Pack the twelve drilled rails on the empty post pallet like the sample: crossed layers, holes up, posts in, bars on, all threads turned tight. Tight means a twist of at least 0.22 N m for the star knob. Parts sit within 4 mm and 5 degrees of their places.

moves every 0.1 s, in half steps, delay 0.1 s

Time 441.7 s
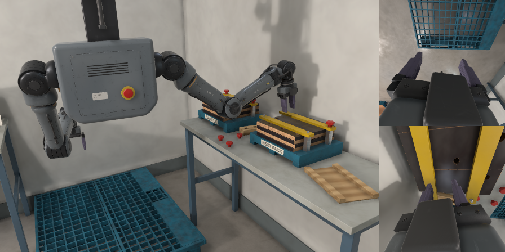C519 R615616621518598510420521443048e532604575 L331665633500600500595500530094e352622545

R404506522508488482500
R403506524506488483500
R403504524506488483500
R401504524505488485500
R400504521502490488500
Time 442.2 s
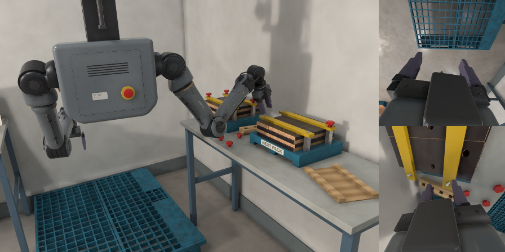C519 R588617626534592520433538437048e515619563 L331665633500600500595500530094e352622545

R402506522501490490500
R409512524501490492500
R420520526498490493500
R440538526494490498500
R461558529490488505500
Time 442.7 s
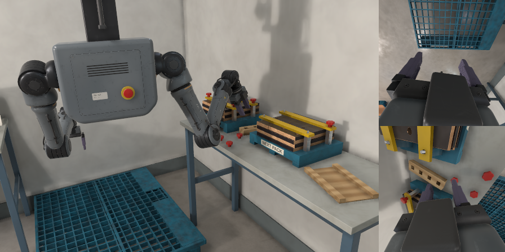C519 R563621632540589523443544431048e512621551 L331665633500600500595500530094e352622545

R482578534485488512500
R497586535484488518500
R502582530485488518500
R502570524488490517500
R501548515490492511500
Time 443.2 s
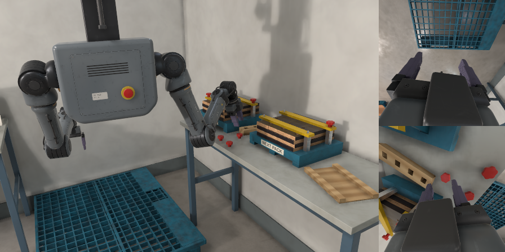C519 R560642641526596514446526420048e505623562 L331665633500600500595500530094e352622545

R501528509494496506500
hold
R500504500
R500500500
hold
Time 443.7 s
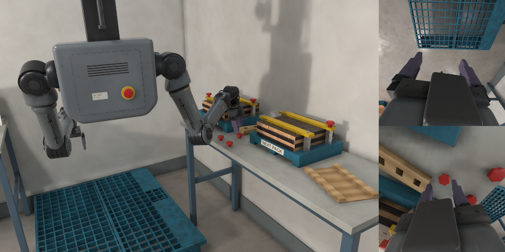C519 R560648643521597511447521418048e504623564 L331665633500600500595500530094e352622545

hold
hold
R501500498
R501500496
hold
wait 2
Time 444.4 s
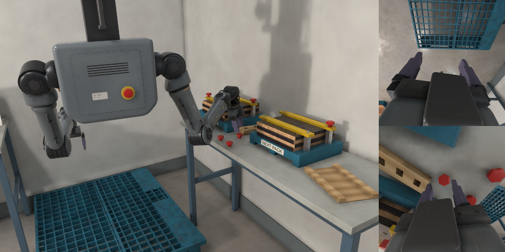C519 R560648642521597511447521418048e504623564 L331665633500600500595500530094e352622545

R500502500499500504500
R502506501497498508500
R502512501494498513500
R500516500490500518500
R502518501489500520500
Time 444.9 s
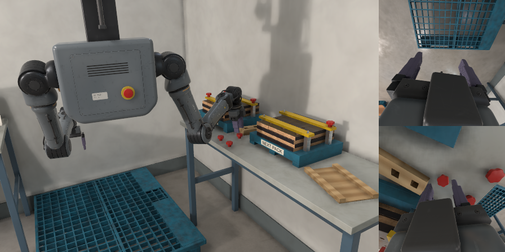C519 R561650642512599506446512416048e504622569 L331665633500600500595500530094e352622545

R502520501491500520500
R502522501493500515500
R501524498495500509500
R501524498
R500520500
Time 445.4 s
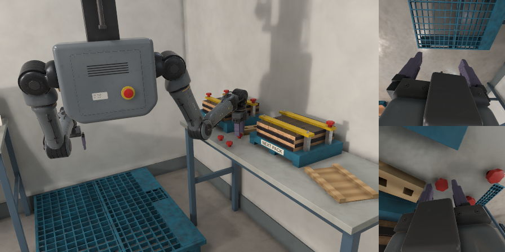C519 R561657642500600500446500416048e504620575 L331665633500600500595500530094e352622545

R500514500
R500510500
hold
R500502500
R500500500500500500475
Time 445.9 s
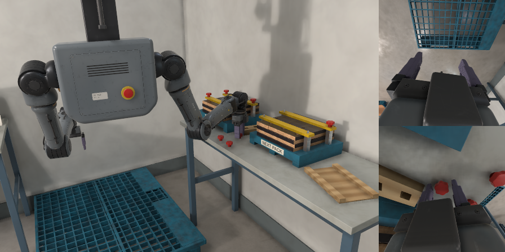C519 R561659642500600500446500416048e504621575 L331665633500600500595500530094e352622545

R500500500
hold
hold
hold
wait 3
Re490502505
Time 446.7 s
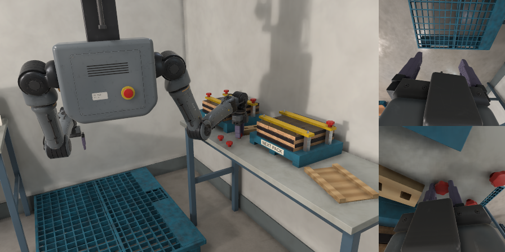C519 R561659642500600500446500416033e504621575 L331665633500600500595500530094e352622545

hold
R500494500501500498500
R500486500504500495500
R499468496506500489500
R499448491508498482500e494510468
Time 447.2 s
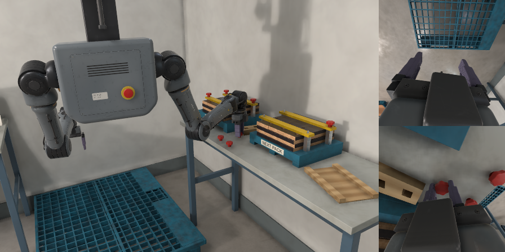C519 R561655642505600503446505416033e502622573 L331665633500600500595500530094e352622545

R496428486511496474500e496512454
R496416480513496468500
R496408473513494467500
R496404469514492465500
R505412474513492468500
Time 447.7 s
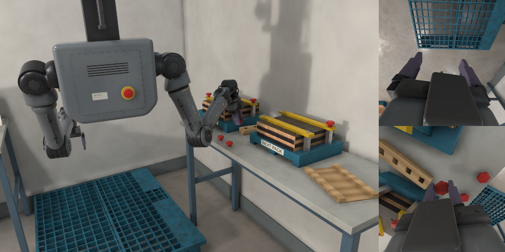C519 R560632636534593516456531416033e505624556 L331665633500600500595500530094e352622545

R519422481508492475500
R545440492503492486500
R571462503499494496500
R591480512497494503500
R602488515494494506500
